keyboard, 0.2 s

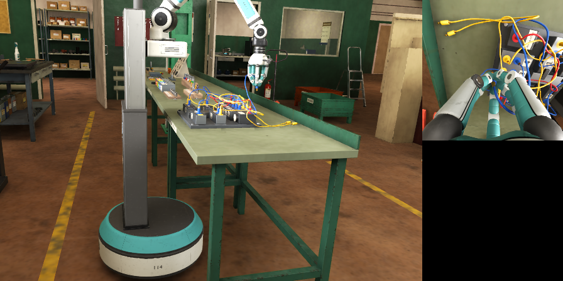R 246 193 1860, 1 100 -1, -88 1 48, 8, tips 0 -10 150, 12 -4 147, 7 11 148, -4 11 148, -12 -3 147. Base. Camera 1259, 1 26 96, 100 -4 0

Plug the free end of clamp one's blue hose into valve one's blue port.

> a47 r2 w34 q5 x8
